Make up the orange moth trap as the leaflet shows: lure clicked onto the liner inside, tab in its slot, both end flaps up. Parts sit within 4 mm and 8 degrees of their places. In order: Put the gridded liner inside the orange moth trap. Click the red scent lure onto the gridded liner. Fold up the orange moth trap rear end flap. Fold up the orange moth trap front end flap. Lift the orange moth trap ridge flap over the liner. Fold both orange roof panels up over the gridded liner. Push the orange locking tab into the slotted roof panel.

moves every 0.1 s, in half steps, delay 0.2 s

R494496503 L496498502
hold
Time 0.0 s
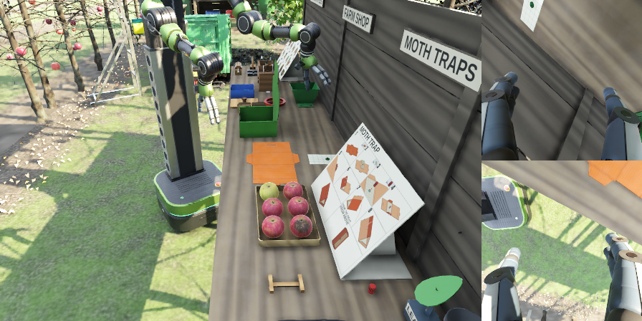C533 R464635553500600500551500414126t500425646i512574647m488574647e419550600 L590627610537588470458545579126t500575645i512426647m488426647e512565671

hold
R496498504
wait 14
R494496500499502499500t500501500i500499500m500499500 L497496500499498499500t500499500i500501500m500501500
R487496482492514500500t500509500i500491500m500491500 L500492489493486496500t500491500i500509500m500509500
R476496461485528502500t500512500i500488500m500488500 L499486477486474495500t500488500i500512500m500512500
R468496446479538505500t500511500i500489500m500489500 L500482467481464494500t500489500i500511500m500511500
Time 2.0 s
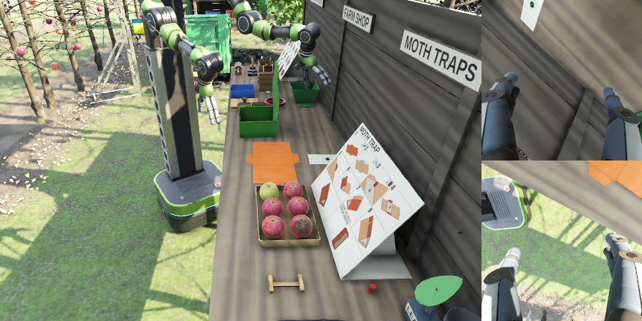C533 R464635552500600499549499413126t500428646i512571647m488571647e419551600 L590627610538587470457546578126t500573646i512429647m488429647e511565671

R462496441479542505500t500510499i500490499m500490499 L497480465480460495500t500489500i500511500m500511500
R461496442479544505500t500511500i500489500m500489500 L496480466480458495500t500489500i500511500m500511500
R461494442480544504500t500511500i500489500m500489500 L493482469480458498500t500489500i500511500m500511500
R460492446480546504500t500512500i500488500m500488500 L492482471480458498500t500489500i500511500m500511500
R460490449480546504500t500511497i500489496m500489496 L489484474480458501500t500489497i500511496m500511496
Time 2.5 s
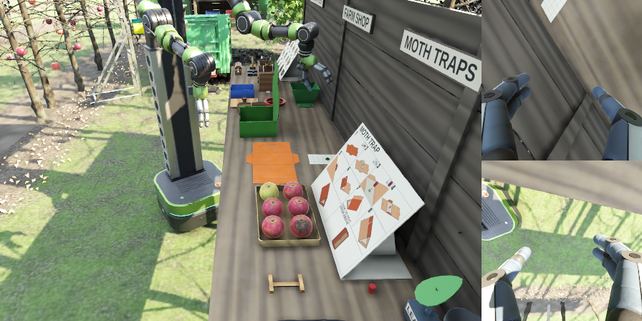C533 R458635539494599486522487403089t500446646i512552647m488552647e415551597 L590623603550582470440557556090t500554646i512447647m488447647e510565670

R457490452480546504500t500511492i500489491m500489491 L488484475480458501500t500489493i500511492m500511492
R457490455482546502500t500513486i500487485m500487485 L486484476480458504500t500488487i500513486m500513486
R454490458485546502500t500512487i500488488m500488488 L484486477482458505500t500488486i500512487m500512487
R454488458485546502500t500511491i500489492m500489492 L482486478480458506500t500489490i500511491m500511491
R453488459485546502500t500510496i500491497m500491497 L479486478482458508500t500489495i500510496m500510496
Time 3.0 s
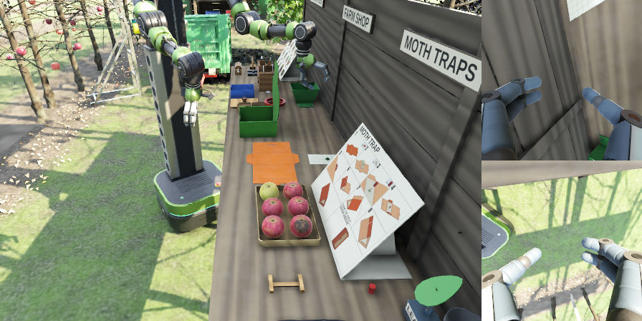C533 R448633528484596476487474404047t500467632i512531632m488531632e410554596 L588620597557579477425562524047t500534632i512469632m488469632e509565668

R453488462486546501500t500505497i500497498m500497498 L477488481482458511500t500490498i500506499m500506499
R453488468486548501500t500503500i500497500m500497500 L474488481483458512500t500495500i500505500m500505500
R452488469489548500500t500505498i500496499m500496499 L471490481483458512500t500499500i500501500m500501500
R454488471489548500500t500512495i500491497m500491497 L468490481485458513500t500496498i500504499m500504499
R452486472490548499500t500502500i500499500m500499500 L465492482484458515500t500498500i500502500m500502500
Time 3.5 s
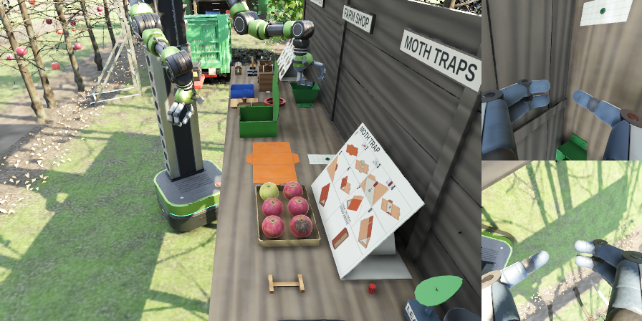C533 R440632520475593474459465416032t500475629i512524630m488524630e405556594 L584619593558580484418558495030t500524629i512477630m488477630e507565667

R455486475489548498500t500497502 L464492480485460516500t500496498i500503499m500503499
R455486478490548496500 L462492482485460519500t500501501i500500501m500500501
R455488481490548496500 L460492482487460520500t500501501i500500501m500500501
R455488481493548496500 L457492482488460522500
R457486482493548496500 L454492482488462522500
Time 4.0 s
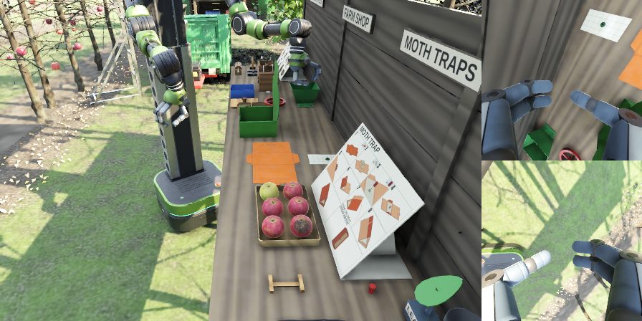C533 R431629514468592477432461437030t500476629i512523630m488523630e399558594 L577617589551585492418546465026t500522629i512479631m488479631e506565665

R460486485494548495500 L453492481490462523500
R460486487495548493500 L450492481488462525500
R460488487494548492500 L448490479490462526500
R461486489494548492500 L445490479490462526500
R463486490494548492500 L443488480491464527500
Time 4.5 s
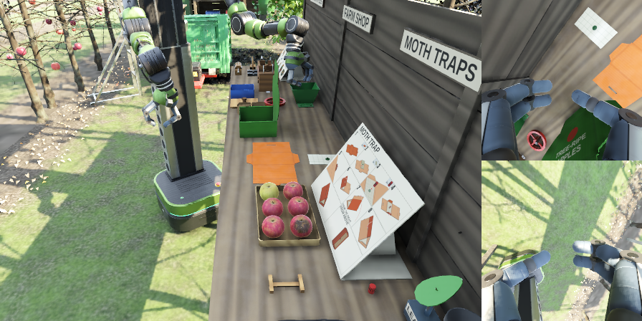C533 R422627510465593486414462466030t500476629i512523630m488523630e395560593 L567616584538593497426528440026t500522629i512479631m488479631e504565664

R464484491495548490500 L443488480491466530500
R464486491497548489500 L441486478493466531500
R466486493498546487500 L440484477493466531500
R469486493498546487500 L437484477494466533500
R470484494498546487500 L437482477494468533500
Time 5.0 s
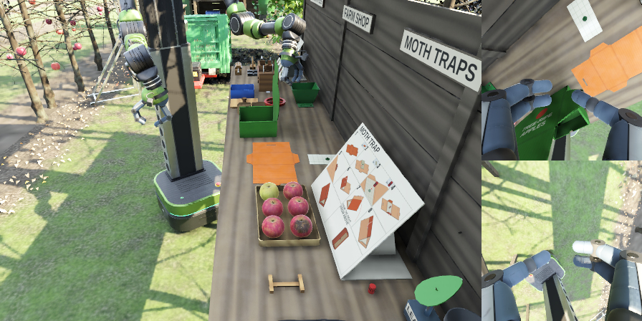C533 R415624508469595495405469499030t500476629i512523630m488523630e389562594 L555614579518598499440510421026t500522629i512479631m488479631e503565663

R471484493498548487500 L438482478494470533500
R473484494499546486500 L456484486497480524500
R473482494498546485500
R476482494499546483500 L493496499
R477480492499546483500
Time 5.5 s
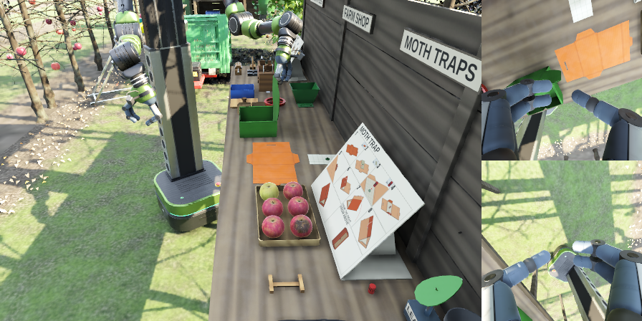C533 R409622506478597503408478531030t500476629i512523630m488523630e385564595 L544611575499600498455497411026t500522629i512479631m488479631e502565662

R477480492501546482500
R479478494499544480500
R479478494501544479500
R481476494499544477500
R481474491499544477500 L499498504
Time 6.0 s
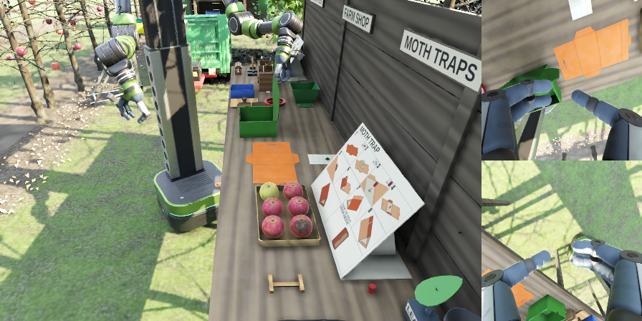C533 R405618504493599508421490560030t500476629i512523630m488523630e380566596 L543611574498600498455497411026t500522629i512479631m488479631e502565662

R483474492499540477500
R487480493501528484500
hold
R499494501500506497500
hold
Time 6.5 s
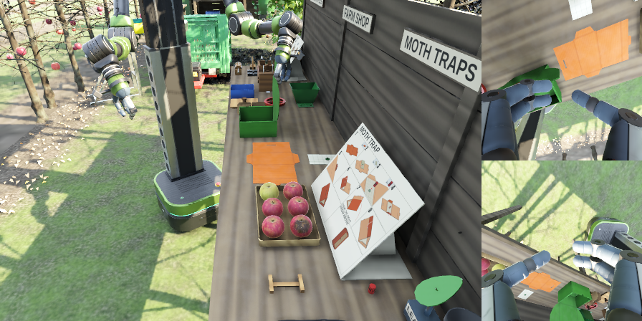C533 R402614502509599508437499578030t500476629i512523630m488523630e376567597 L543611575498600498455497411026t500522629i512479631m488479631e502565662

R500498503
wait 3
R499496504 L499496504
hold
R500496506
L499498504
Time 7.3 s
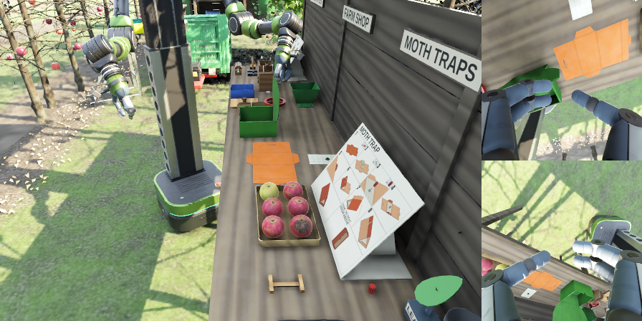C533 R402613502509599508438499578030t500476629i512523630m488523630e376568598 L543611575498600498455497411026t500522629i512479631m488479631e502565662

hold
hold
hold
B501499501
B502496503
B505491506
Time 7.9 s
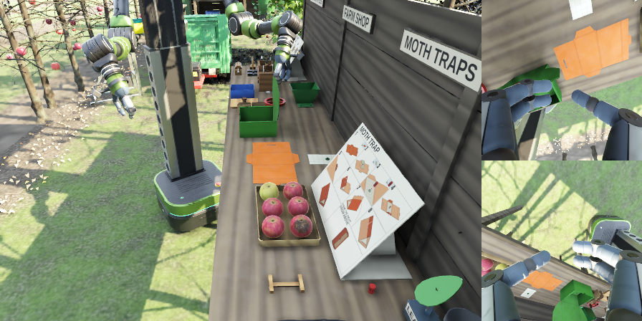C533 R403613503509599508438499578030t500476629i512523630m488523630e376568598 L543611575498600498455497411026t500522629i512479631m488479631e502565662

B508486510
B511482514
B514478517
B517473520
B520469523
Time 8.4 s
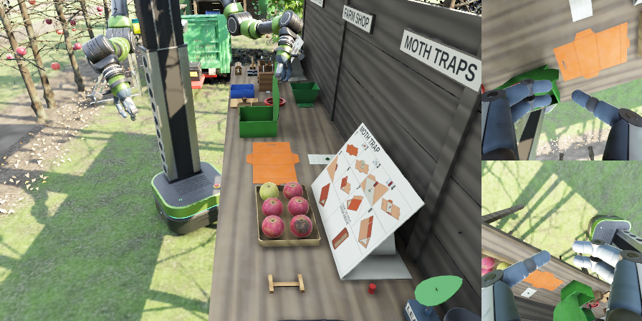C533 R407613495509599508435499576030t500476629i512523630m488523630e377568589 L544611573498600497458497409026t500522629i512479631m488479631e499565658

B522465527
B524461530
B526457532
B529454534
B531451537
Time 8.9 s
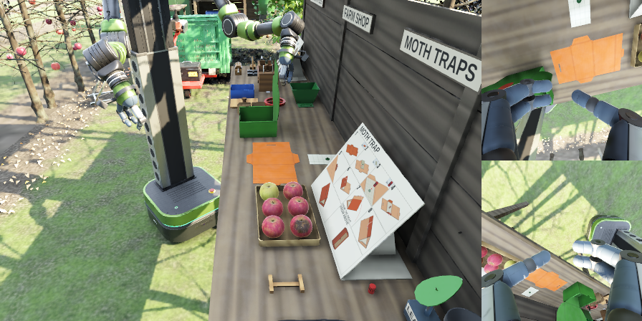C533 R418613476508599509427499569030t500476629i512523630m488523630e378568566 L547611567498600497468497405026t500522629i512479631m488479631e493565647

B533449540
B535446542
B537443544
B538441545
B539440546
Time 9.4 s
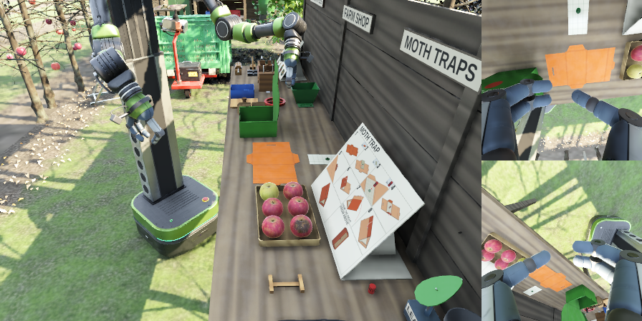C533 R437613450507599510418499557030t500476629i512523630m488523630e385568534 L551611559499600497482497402026t500522629i512479631m488479631e487565631

B540438547
B541437549
B542436550
B543436550
B543435550
